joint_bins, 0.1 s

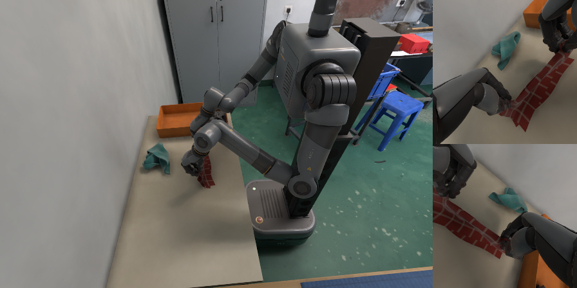R joints 22 24 -54 115 10 -91 61, 459 -2 85, -19 2 -98, 98 8 -19, 0, tips 17 46 120, 24 58 125, 6 55 125, -13 50 121. L joints 2 22 -22 121 16 -89 21, 474 173 84, -22 1 -98, -96 19 22, 0, tips 15 -39 124, 24 -51 125, 6 -51 125, -13 -47 121. Torso joints 712. Base. Camera 376 719 780, 2 -70 -71, -100 2 -4

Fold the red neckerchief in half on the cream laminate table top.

129 127 127 128 126 123 130 0 128 128 128 128 128 128 128 128 128 128 128 128 127 128 130 129 130 129 127 0 128 128 128 128 128 128 128 128 128 128 128 128 128 128 128 128
